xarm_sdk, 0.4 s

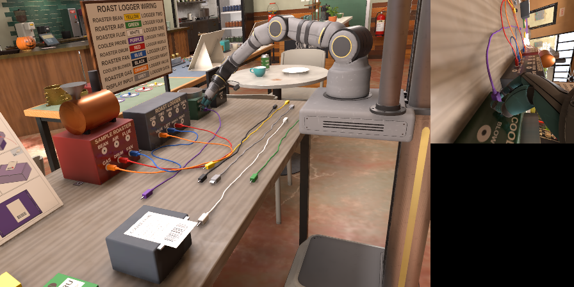R 645 -86 46, 55 2 -83, -3 100 0, 3, tips 18 29 104, 14 52 106, 6 37 52. Base. Camera -44 1157 448, 43 -82 -37, -90 -43 -8
arm.set_servo_cartesian([644.8, -85.9, 45.6, -179.9, 33.5, -178.0])
arm.set_gripper_position(34)
arm.move_thumb(18.0, 28.6, 103.7)
arm.move_index(13.7, 51.6, 106.0)
arm.move_middle(5.6, 37.4, 52.5)
base.move(0.0, 0.0, 0.0)

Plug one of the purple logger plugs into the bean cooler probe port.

arm.set_servo_cartesian([639.0, -84.7, 54.7, -180.0, 33.7, -178.2])
arm.set_gripper_position(137)
arm.move_thumb(15.5, 20.7, 103.7)
arm.move_index(13.6, 58.1, 104.9)
arm.move_middle(5.6, 37.4, 54.5)
base.move(-0.1, 0.0, 0.0)
